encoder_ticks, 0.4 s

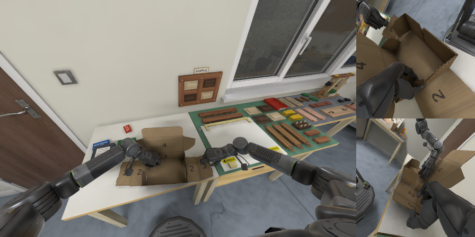R joints 31 57 -59 85 124 -52 -93, 371 -228 47, 3 30 -95, 9 95 31, 23, tips 18 20 106, 17 72 108, 7 44 75, -10 40 66, -22 39 60. L joints 45 32 -69 89 62 -63 -51, 432 108 32, 20 27 -94, 8 95 29, 21, tips 18 -42 122, 21 -56 121, 7 -101 126, -12 -107 122, -27 -103 103. Torso joints 389. Base. Camera 71 -18 708, 73 -11 -67, -15 -99 0
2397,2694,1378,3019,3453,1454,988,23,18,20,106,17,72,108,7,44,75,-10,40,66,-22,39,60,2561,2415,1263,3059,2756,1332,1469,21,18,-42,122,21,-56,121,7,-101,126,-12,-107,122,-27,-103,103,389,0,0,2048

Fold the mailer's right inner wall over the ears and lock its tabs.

2418,2663,1358,3050,3410,1486,1051,15,16,28,104,16,72,108,7,44,75,-10,40,66,-22,39,60,2563,2402,1249,3037,2748,1318,1465,8,14,-61,112,20,-44,115,-4,-116,122,-12,-107,122,-27,-104,103,389,0,0,2049
